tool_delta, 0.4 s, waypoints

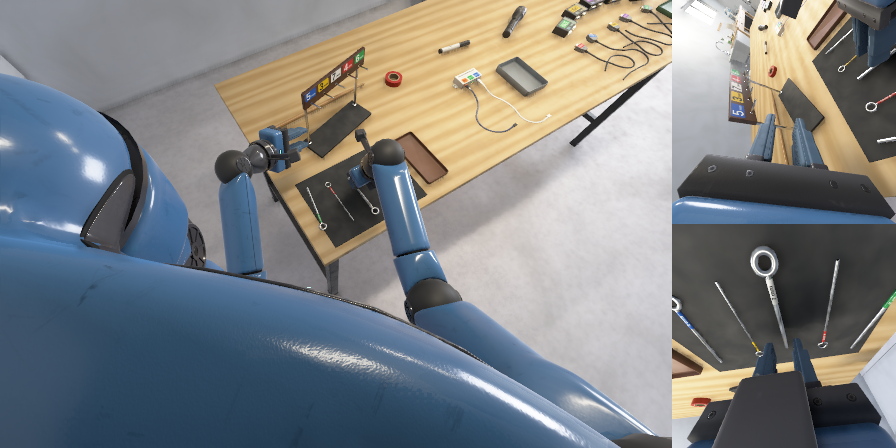R 63 727 468, -20 92 32, -84 0 -54, 26. L -91 604 518, 54 43 73, -1 87 -50, 26. Camera 772, 0 91 41, 100 0 0

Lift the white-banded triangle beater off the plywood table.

R510500525501500500500 L500500500
